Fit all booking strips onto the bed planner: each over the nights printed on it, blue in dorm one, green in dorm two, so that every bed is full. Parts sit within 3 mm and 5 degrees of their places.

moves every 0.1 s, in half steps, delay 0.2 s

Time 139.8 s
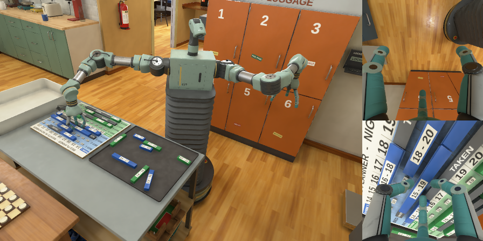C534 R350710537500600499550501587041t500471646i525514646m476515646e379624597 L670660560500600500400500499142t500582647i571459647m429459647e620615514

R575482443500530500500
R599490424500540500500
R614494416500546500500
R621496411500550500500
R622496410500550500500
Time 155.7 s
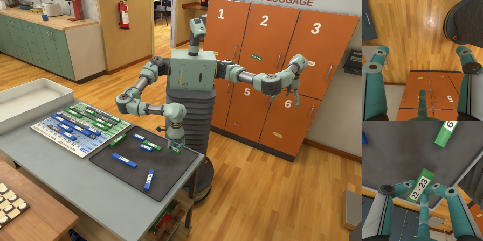C534 R497705492500600500558500582016t500475647i508509642m493509642e430650513 L670660560500600500400500499142t500582647i571459647m429459647e620614514

R365498577
R365498577502498501500t500524488i488488489m513488489
R367498578
R368498579
R370498581500498500500
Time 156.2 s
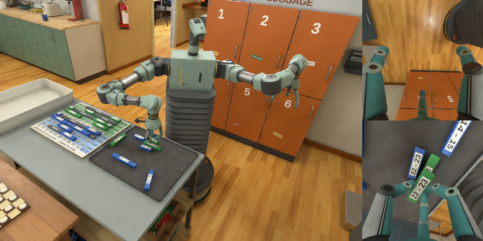C534 R466705509500600500556500583016t500476646i506510641m494510642e401647536 L670660560500600500400500499142t500582647i571459647m429459647e620615514

R370498584
R370498584
R372498585502498501500i489487491m510486491
R372498585
R373498586
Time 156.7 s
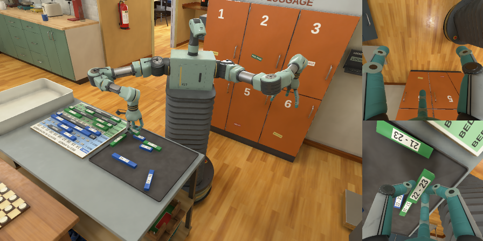C534 R436705528500600500555500583016t500476646i506510641m494510642e381637572 L670660560500600500400500499142t500582647i571459647m429459647e620615514

R375496587
R376496589
R378498590500498500500e520430630
R376498592e529440617
R378498593e533448605
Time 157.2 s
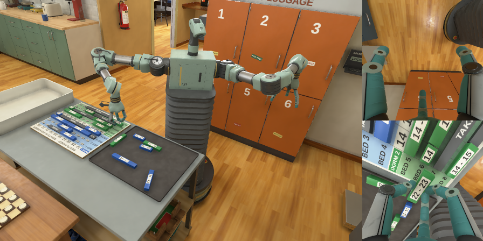C534 R407705548500600500555500584016t500476646i506510641m494510642e380619607 L670660560500600500400500499142t500582647i571459647m429459647e620615514

R379496594e535456591
R381496595500498503500e534464577
R381496595t500523489i490486491e532472564
R382498597e528480553
R382498597500498500500e523490544
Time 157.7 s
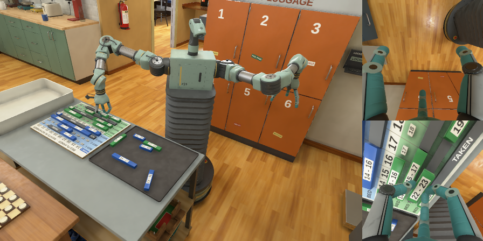C534 R379705570500600500554500584016t500476646i506510641m494510642e388609629 L670660560500600500400500499142t500582647i571459647m429459647e620615514

R383498600e517498533
R384498601e512506526
R386498602e506516518
R389500602500496503500
R397506596
